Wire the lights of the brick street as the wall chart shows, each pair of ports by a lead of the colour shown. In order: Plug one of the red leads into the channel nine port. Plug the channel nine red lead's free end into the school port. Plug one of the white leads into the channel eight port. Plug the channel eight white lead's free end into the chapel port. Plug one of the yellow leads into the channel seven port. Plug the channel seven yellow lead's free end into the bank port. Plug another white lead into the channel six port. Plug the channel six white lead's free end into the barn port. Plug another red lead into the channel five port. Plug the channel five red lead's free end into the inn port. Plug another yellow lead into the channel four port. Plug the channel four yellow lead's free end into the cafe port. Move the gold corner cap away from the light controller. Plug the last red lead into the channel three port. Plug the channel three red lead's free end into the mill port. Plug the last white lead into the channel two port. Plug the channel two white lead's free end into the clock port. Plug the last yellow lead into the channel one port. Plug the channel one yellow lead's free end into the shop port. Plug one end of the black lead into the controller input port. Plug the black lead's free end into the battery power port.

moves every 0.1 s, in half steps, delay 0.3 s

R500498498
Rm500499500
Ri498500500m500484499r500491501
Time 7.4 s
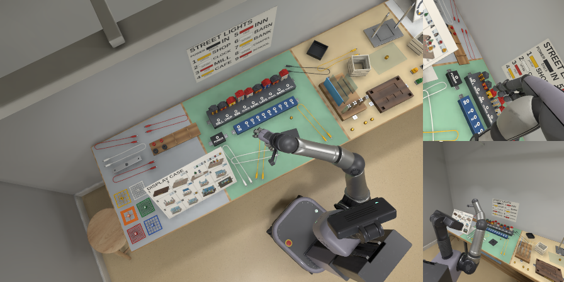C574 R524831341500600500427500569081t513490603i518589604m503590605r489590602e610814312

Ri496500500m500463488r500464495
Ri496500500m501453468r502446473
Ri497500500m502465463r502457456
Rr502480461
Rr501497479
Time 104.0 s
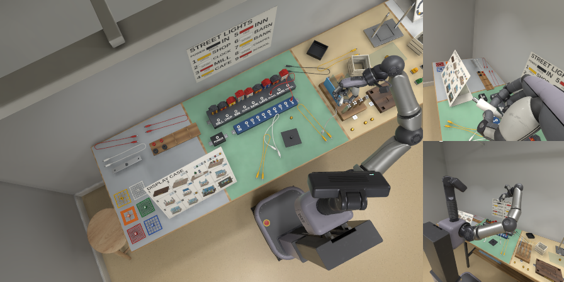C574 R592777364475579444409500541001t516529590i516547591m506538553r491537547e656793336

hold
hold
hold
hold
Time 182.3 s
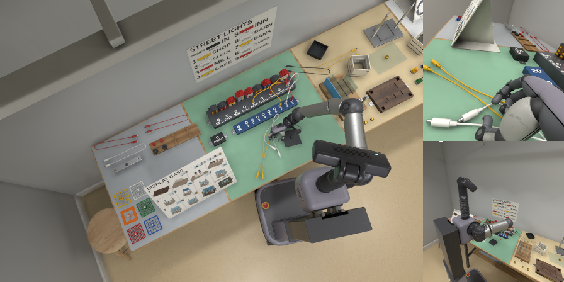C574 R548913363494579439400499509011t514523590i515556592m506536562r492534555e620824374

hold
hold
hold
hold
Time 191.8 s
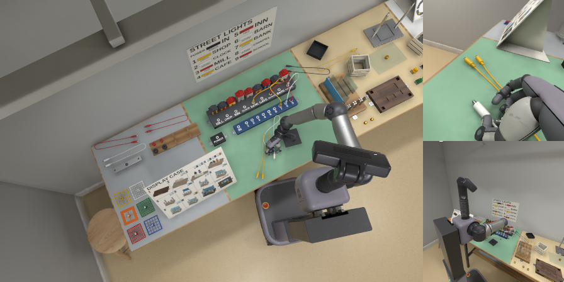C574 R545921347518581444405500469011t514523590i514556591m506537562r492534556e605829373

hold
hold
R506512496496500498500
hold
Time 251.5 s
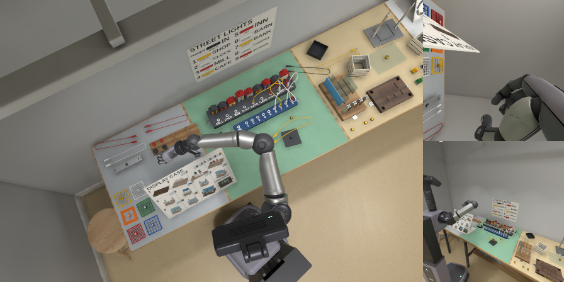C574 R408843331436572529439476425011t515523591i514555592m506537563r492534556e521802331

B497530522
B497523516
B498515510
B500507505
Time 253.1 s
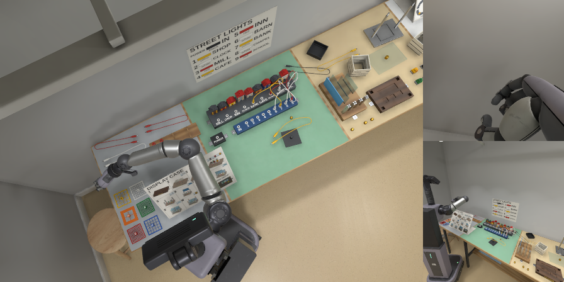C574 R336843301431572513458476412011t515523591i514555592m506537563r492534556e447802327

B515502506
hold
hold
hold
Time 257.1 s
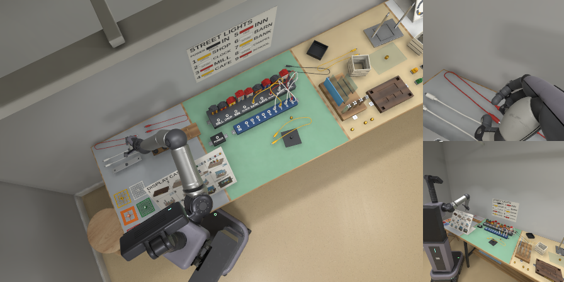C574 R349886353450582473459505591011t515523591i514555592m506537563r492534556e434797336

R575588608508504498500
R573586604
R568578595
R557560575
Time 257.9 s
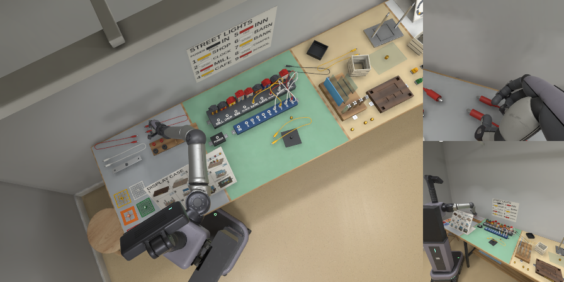C574 R371914387443580483472500596011t515523591i514555592m506537563r492534556e450827345

hold
hold
R492502496
R482510491
R471520487
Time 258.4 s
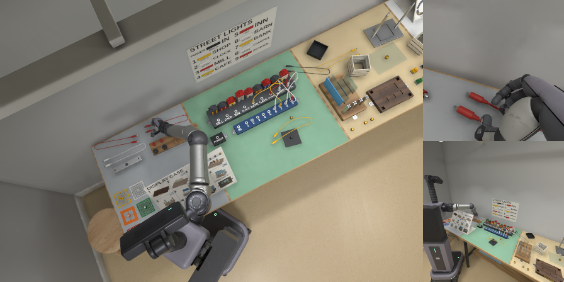C574 R373916389444581484472500596011t515523591i514555592m506537563r492534556e451831345

R461530484
R465534484
R473534487
R482526491
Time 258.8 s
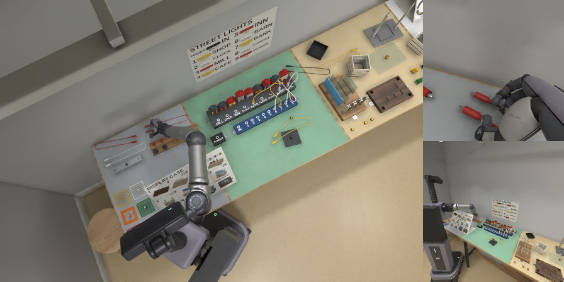C574 R370918388444581483472500596011t515523591i514555592m506537563r492534556e449832344

R490518496
R494516496t500504500i500497500
Rt500505500i501496500
Ri501495500
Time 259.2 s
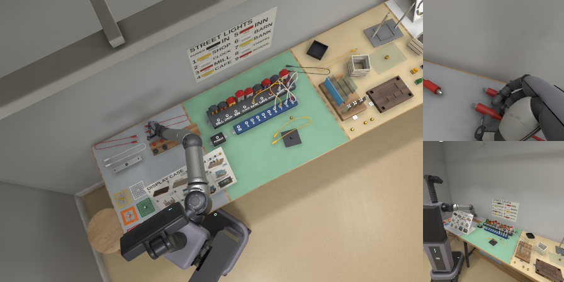C574 R366922387443581484472499596010t515523591i515554591m506537563r492534556e444837343

Rt500503500i501495500
Ri500495500
Rt500502500i499500500
Rt500505497i501493496m500500499r500501500
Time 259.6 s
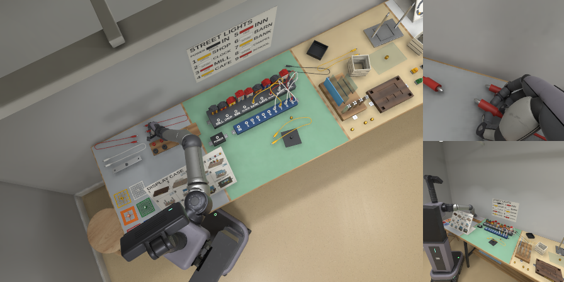C574 R365924387444581484472499596004t515527591i515550592m506537562r492533555e443838343

Rt501513492i503486491m500500497r500500498
R498502498t502519487i504481485
R498494496t502518488i504483487m500500497r500500498
R498484496t503520488i504481487m500500497r500500498
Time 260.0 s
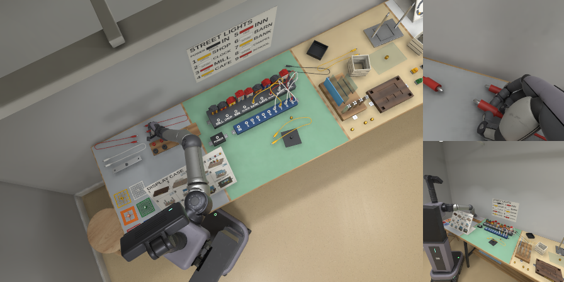C574 R365924387444581484472499596002t515528590i515548591m506537562r492534555e443838343

R498464496r500500498
R500448498t502515491i503484490m500500497r500500498
R502446498t501511494i502488493r500500498
R502458498t501508496i502491495m500500497r500500498
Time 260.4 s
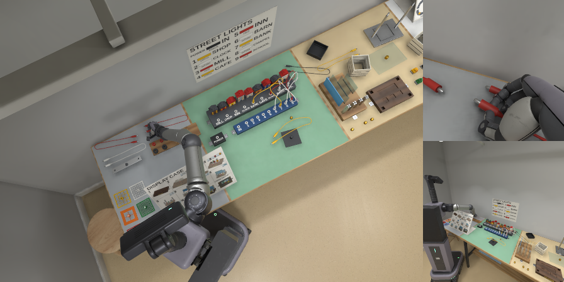C574 R365923387444581484472500596000t515529590i516547591m506537558r492534552e443837343

R500474498r500500498
Rm500500498r500501498
hold
hold
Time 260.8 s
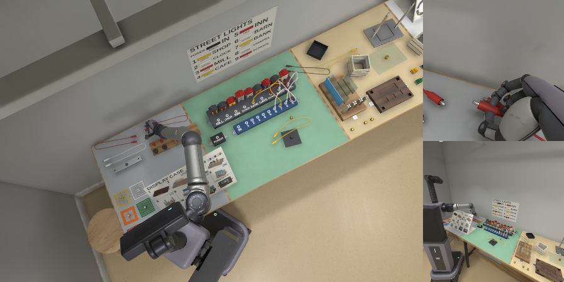C574 R365915387444581484472500596000t514529590i519546591m506537555r492534550e444830344

Rt503510495m500501499r500501499
R500498496
hold
Rt504510495i496491494r500501499
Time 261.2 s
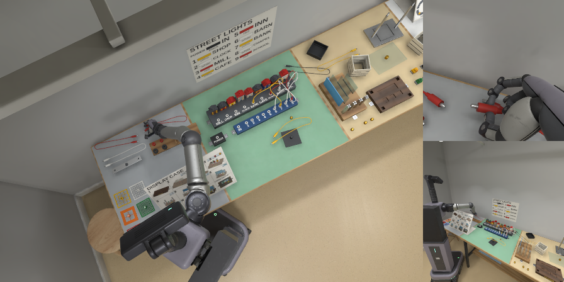C574 R365914387444581484472500596000t513529590i521546591m506537553r492535548e444829344

R500494498502498498500
R500486498502492496500
R498472498504480490500
R498456498507464484500t505510495
R498436498511450476500
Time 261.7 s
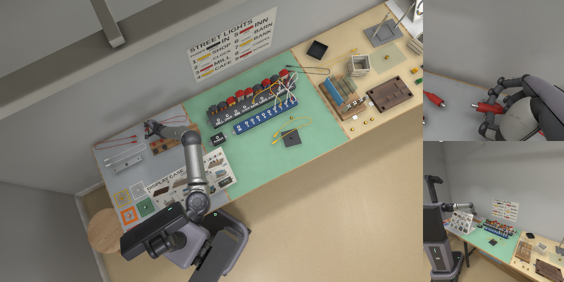C574 R365914387444581484472500596000t514529590i521546591m506538553r492536547e444829344

R500422498515440471500
R498412496519434469500
R498406494523430469500
R496400492527430471500t504510495i497490494
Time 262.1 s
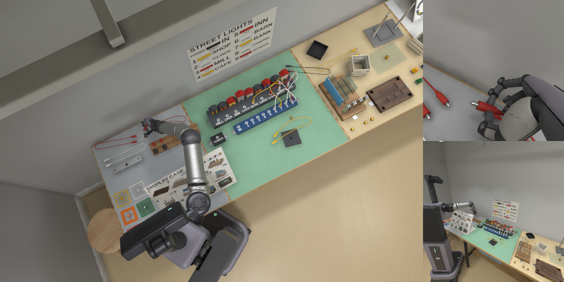C574 R365907386456587477452499588001t515528590i521546591m506538553r492536547e444824344

R497396488531430473500
R497394486535432478500t504513493i498488492
R497392482537432480500t503512494i501490494
R499390480537434484500t501511494i501491495
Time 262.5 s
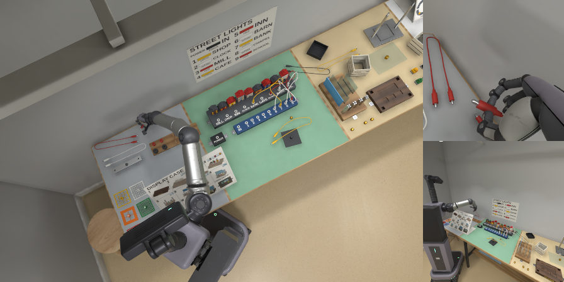C574 R366892386481596477422499563001t516528590i518546591m506538553r492536547e444814343

R501386478537434488500t501513494i502489494
R503384476538436492500t499509496i501492496
R505380474540436494500t499510496i502491495
R509378472540438498500t499509496
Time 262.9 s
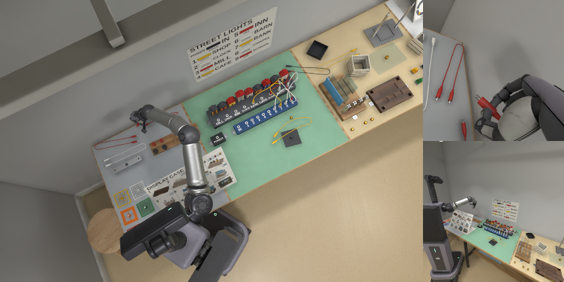C574 R366875384497600494404499528001t520529590i516546592m506538553r492536547e446805342

R513376473540440502500i502490493
R515374473540442506500t500513493i498486489
R517370475542444510500t501515492i499485489
R521370477541448512500t501517490
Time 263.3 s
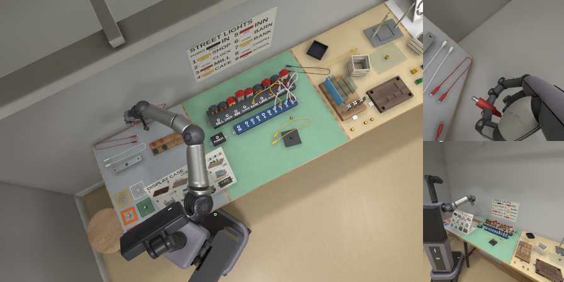C574 R367855381498599517400499492001t518528590i522547592m506538553r492536547e451798340

R521370481543448516500t501518489i504484489
R521370487543450520500t501520488i504482487
R520372493541450524500t501517490i504483488
R518372495541450528500t500513493i503486491
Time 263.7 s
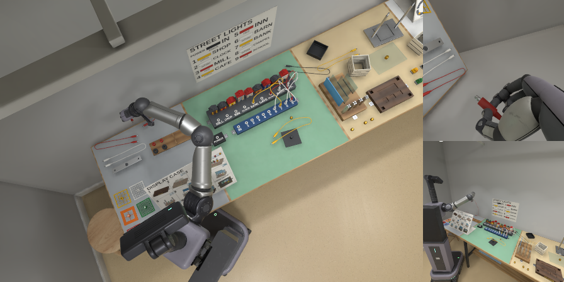C574 R369834378484592537408499461000t518529590i516547591m506538553r492536547e461794338

R516372491539450530500t500509496i502490494m500501499
R517374481536450534500t499508497i502491495
R516376465534450538500
R516376451532452540500t499510495i501489493m500499501
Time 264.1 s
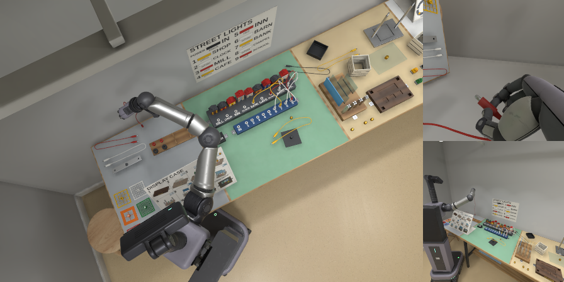C574 R372815377462579548421499439000t518530589i516547591m506538553r492536547e468795337

R515376437528452541500t500509495
R513374427524452541500t501511494i500488492
R510372420522454541500t501513493i502487491
R506372418518456541500t502515492i503485490
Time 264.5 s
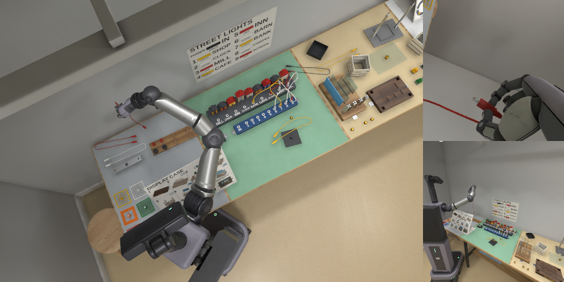C574 R373794373434559547441499419002t517529590i518547592m506538552r492536547e471796337

R504370414516456541500t502517490i503483488
R504370410512456543500t501515492i503485490
R504370408510456541500t501517491i504484489
R504370406506456540500t501519489i504482487
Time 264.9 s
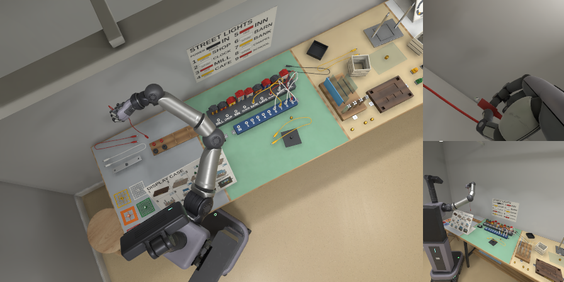C574 R375772360412536533465500406001t517529590i516547591m506538553r492536547e472795336

R506370404502456536500t501520488i505482485
R510374404501458532500
R512384410499462526500
R512404424499468520500
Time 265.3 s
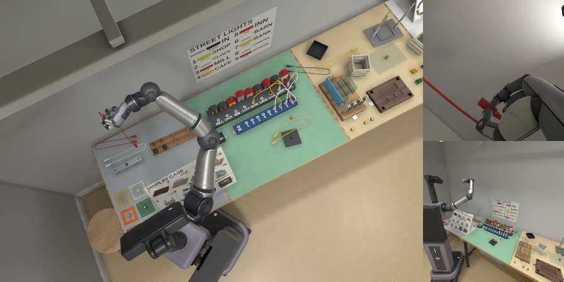C574 R376747343401510508492500400000t518529590i516546591m506538553r492536547e467790335

R509430442499476512500
R506456464500484508500t500515492i504484489
R503476480t499511495i503488493m500501499r500501499
Rt498508497i502491495
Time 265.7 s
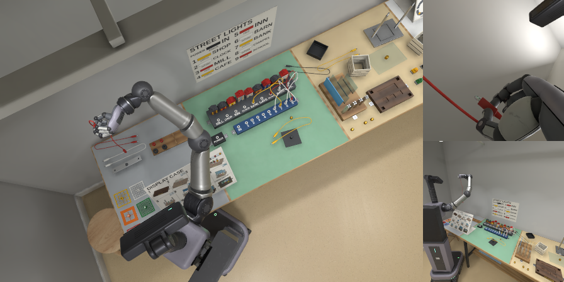C574 R378729329401496487513500401000t518530590i516546591m506538553r492536547e459783331

Ri502490494
Rr500500501
hold
hold
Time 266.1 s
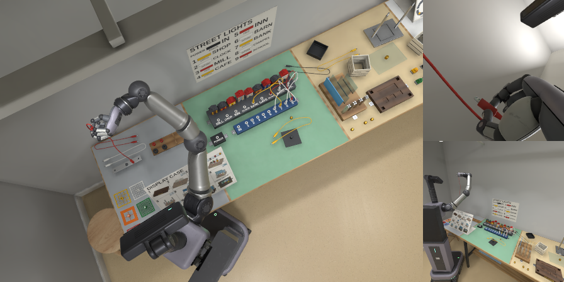C574 R378725325402493482518500402002t517529590i516547592m506538552r492537546e456780329

hold
hold
hold
Rt502509495m500499501r500499500
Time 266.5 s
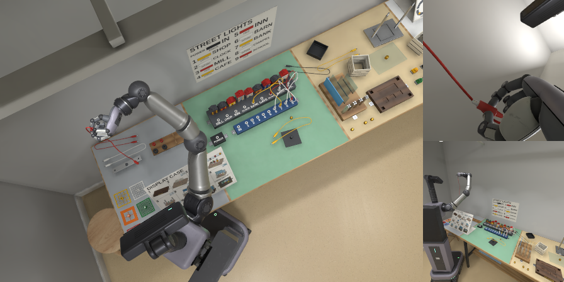C574 R378724325402493482519500402002t515528591i517547592m506539552r492537547e456780329

hold
hold
hold
hold
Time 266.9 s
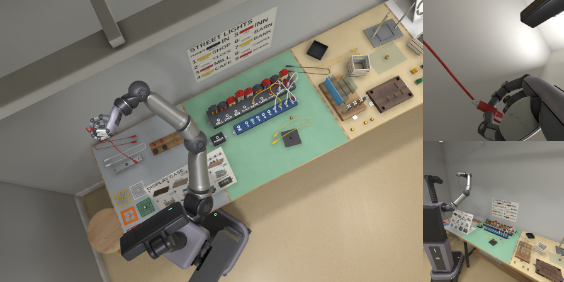C574 R378725325402493482518500402002t515528591i517546592m506538552r492536547e456780329

hold
hold
hold
hold
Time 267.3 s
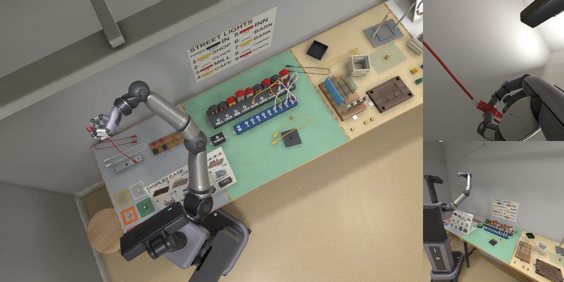C574 R378725325402493482518500402001t515528590i517546592m506538553r492536547e456780329

hold
hold
hold
hold
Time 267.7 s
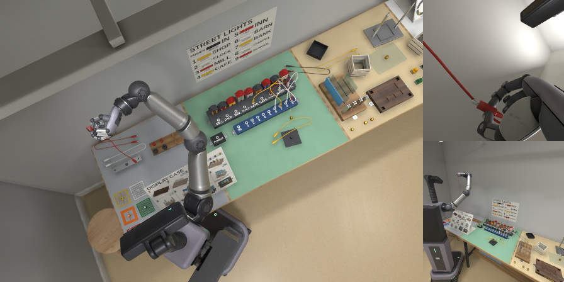C574 R378725325402493482518500402001t515528590i517546592m506538553r492536547e456780329

hold
hold
Rt503510495
hold
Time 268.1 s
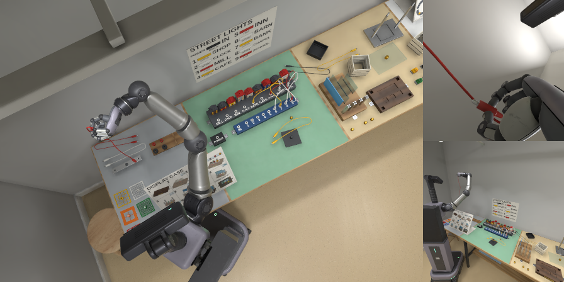C574 R378725325402493482518500402001t515528590i517546592m506538553r492536547e456780329

hold
hold
hold
B499500500
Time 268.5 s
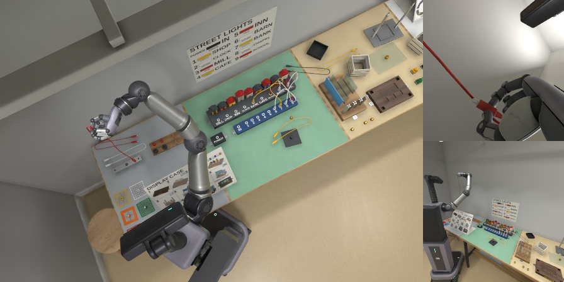C574 R378725325402493482518500402001t516528590i517546592m506538553r492536547e456780329

B492498500
B479496500
B465493501
B454491501
